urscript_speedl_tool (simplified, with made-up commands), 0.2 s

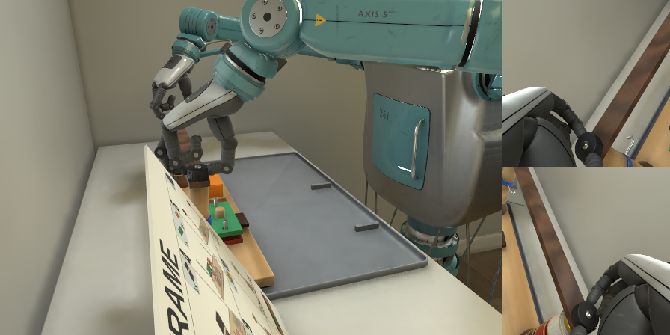R -171 197 788, 0 100 -1, -63 0 -78, 18, tips 17 23 107, 17 70 108, 6 43 74. L -75 197 459, 0 100 1, 100 0 -6, 13, tips 19 -27 107, 18 -66 108, 7 -45 63. Base. Camera 384, 0 37 93, 100 1 0

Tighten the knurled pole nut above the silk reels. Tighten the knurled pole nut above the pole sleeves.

right: speedl(in_tool([0.000, 0.000, 0.000, 0.00, 0.00, 0.04]), a=5)
right: rq_move(222)
right: set_thumb([0.004, 0.025, 0.000])
right: set_index([0.005, -0.024, 0.000])
right: set_middle([0.000, 0.000, 0.000])
left: speedl(in_tool([0.000, 0.000, 0.000, 0.00, 0.00, 0.00]), a=5)
left: rq_move(255)
left: set_thumb([0.011, 0.046, 0.023])
left: set_index([-0.004, -0.044, 0.027])
left: set_middle([0.000, 0.000, 0.000])
set_base([0.000, 0.000, 0.00])
